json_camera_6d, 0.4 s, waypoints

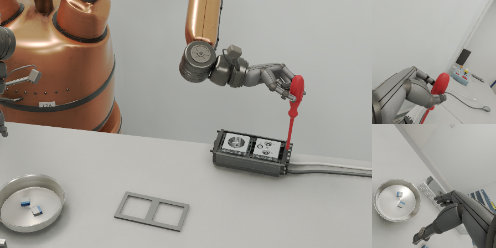R -388 51 1254, 0 77 64, -16 63 -76, 81, tips 13 -10 103, 18 89 104, 3 90 105, -11 90 102. L 229 -63 1270, 69 65 -32, -69 46 -56, 13, tips 14 -20 105, 13 -52 106, 5 -38 52, -8 -37 47. Camera 987, 0 -77 -64
{"right": {"position": [-0.388, 0.051, 1.254], "rotation": [0.987, 0.105, -0.118, -0.158, 0.633, -0.758], "gripper": 0.081, "thumb": [0.013, -0.010, 0.103], "index": [0.018, 0.089, 0.104], "middle": [0.003, 0.090, 0.105], "ring": [-0.011, 0.090, 0.102]}, "left": {"position": [0.229, -0.063, 1.270], "rotation": [0.219, -0.605, -0.765, -0.690, 0.458, -0.560], "gripper": 0.013, "thumb": [0.014, -0.020, 0.105], "index": [0.013, -0.052, 0.106], "middle": [0.005, -0.038, 0.052], "ring": [-0.008, -0.037, 0.047]}}

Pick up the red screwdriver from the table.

{"right": {"position": [-0.389, 0.050, 1.254], "rotation": [0.987, 0.105, -0.119, -0.158, 0.632, -0.758], "gripper": 0.081, "thumb": [0.013, -0.010, 0.103], "index": [0.018, 0.089, 0.104], "middle": [0.003, 0.090, 0.105], "ring": [-0.011, 0.090, 0.102]}, "left": {"position": [0.233, -0.064, 1.271], "rotation": [0.219, -0.606, -0.765, -0.690, 0.458, -0.560], "gripper": 0.000, "thumb": [0.015, -0.043, 0.098], "index": [0.017, -0.029, 0.096], "middle": [0.005, -0.038, 0.052], "ring": [-0.008, -0.037, 0.047]}}
